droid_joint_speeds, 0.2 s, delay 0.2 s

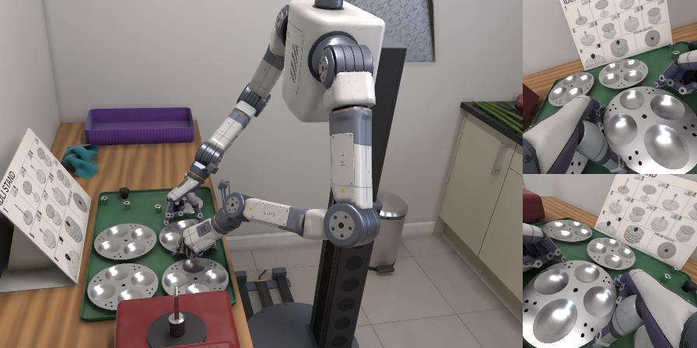R joints 14 30 -61 96 5 -39 65, 420 -33 18, -6 35 -93, 98 18 0, 69, tips 13 -10 123, 15 103 124, 6 43 74, -10 40 66, -22 39 60. L joints -1 34 -50 104 -12 -46 84, 395 108 18, 6 -35 -94, -98 -18 0, 68, tips 13 10 123, 15 -103 125, 6 -44 75, -10 -40 66, -22 -39 60. Torso joints 878. Base. Camera 466 1201 862, -20 -86 -48, -98 19 6

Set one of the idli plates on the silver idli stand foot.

[0.00, 0.00, 0.00, 0.00, 0.00, 0.00, 0.00, 0.34, 0.005, 0.032, 0.006, 0.001, -0.034, 0.007, 0.000, 0.000, 0.000, 0.000, 0.000, -0.005, 0.000, 0.000, 0.000, 0.00, 0.00, 0.00, 0.00, 0.00, 0.00, 0.00, 0.35, 0.005, -0.031, 0.006, 0.004, 0.020, 0.004, 0.000, -0.002, -0.005, 0.000, 0.000, 0.000, 0.000, 0.000, 0.000, 0.000, 0.000, 0.000, 0.00]
